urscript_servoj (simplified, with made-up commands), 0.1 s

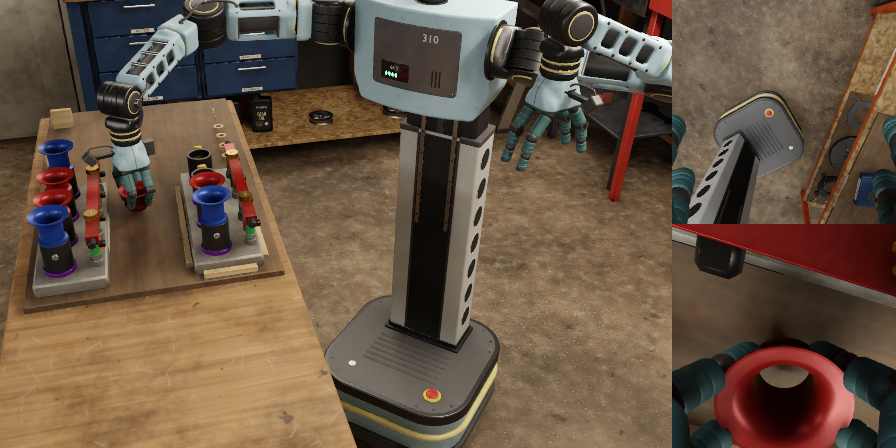R joints 96 56 -112 67 -80 76 -53, 545 -428 898, 0 0 -100, -47 -88 0, 25, tips 18 -20 129, 19 21 129, -19 21 129, -19 -22 129. L joints 126 82 -95 117 -71 114 9, 356 352 1132, 0 0 -100, 87 -50 0, 112, tips 19 66 131, 19 -66 131, -19 -66 131, -19 66 131. Torso joints 695. Base. Camera 1500 612 1702, -73 -42 -54, -50 86 1
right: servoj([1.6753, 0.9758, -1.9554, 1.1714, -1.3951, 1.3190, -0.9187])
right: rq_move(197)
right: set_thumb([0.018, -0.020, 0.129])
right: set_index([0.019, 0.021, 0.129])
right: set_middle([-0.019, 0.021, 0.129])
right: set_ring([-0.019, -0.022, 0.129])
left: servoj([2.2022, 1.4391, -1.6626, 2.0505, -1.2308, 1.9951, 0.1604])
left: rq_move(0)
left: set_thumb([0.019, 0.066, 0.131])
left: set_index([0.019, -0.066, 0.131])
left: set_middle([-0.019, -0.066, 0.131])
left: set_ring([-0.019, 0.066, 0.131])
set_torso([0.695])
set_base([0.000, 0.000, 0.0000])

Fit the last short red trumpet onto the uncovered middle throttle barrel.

right: servoj([1.7923, 1.0379, -1.9538, 1.3584, -1.4174, 1.4090, -1.0623])
right: rq_move(231)
right: set_thumb([0.018, -0.016, 0.128])
right: set_index([0.019, 0.013, 0.127])
right: set_middle([-0.019, 0.012, 0.127])
right: set_ring([-0.019, -0.013, 0.127])
left: servoj([2.2037, 1.4398, -1.6613, 2.0508, -1.2295, 1.9969, 0.1609])
set_base([0.000, 0.000, -0.0002])
